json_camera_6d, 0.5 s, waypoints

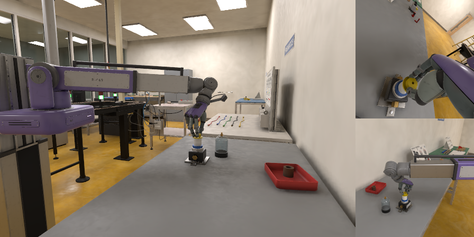R 85 64 886, 1 99 14, -64 11 -76, 20, tips 15 30 122, 24 64 123, 6 64 122, -8 29 63, -18 30 57. Base. Camera 312, -1 -99 -14
{"arm": {"position": [0.085, 0.064, 0.886], "rotation": [0.768, 0.086, -0.635, -0.641, 0.113, -0.760], "gripper": 0.020, "thumb": [0.015, 0.030, 0.122], "index": [0.024, 0.064, 0.123], "middle": [0.006, 0.064, 0.122], "ring": [-0.008, 0.029, 0.063], "little": [-0.018, 0.030, 0.057]}, "base": [0.000, 0.000, 0.000]}

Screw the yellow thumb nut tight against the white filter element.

{"arm": {"position": [0.086, 0.063, 0.885], "rotation": [0.873, 0.065, -0.484, -0.488, 0.125, -0.864], "gripper": 0.029, "thumb": [0.015, 0.023, 0.122], "index": [0.025, 0.071, 0.123], "middle": [0.006, 0.071, 0.123], "ring": [-0.008, 0.029, 0.065], "little": [-0.017, 0.030, 0.057]}, "base": [0.000, 0.000, 0.000]}
